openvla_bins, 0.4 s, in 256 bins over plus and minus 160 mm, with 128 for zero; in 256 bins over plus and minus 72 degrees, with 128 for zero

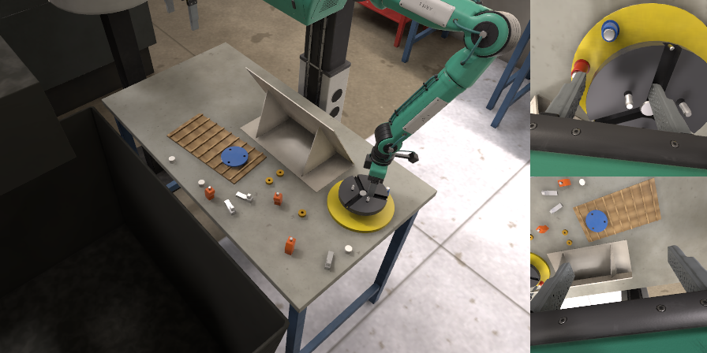R -229 -442 1193, 1 64 77, -65 -58 49, 110. L 350 24 1408, -2 64 76, -32 72 -61, 74. Base. Camera 2023, -1 -65 -76

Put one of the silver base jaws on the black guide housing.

128 128 128 128 128 128 255 120 110 89 128 128 127 68 128 128 128
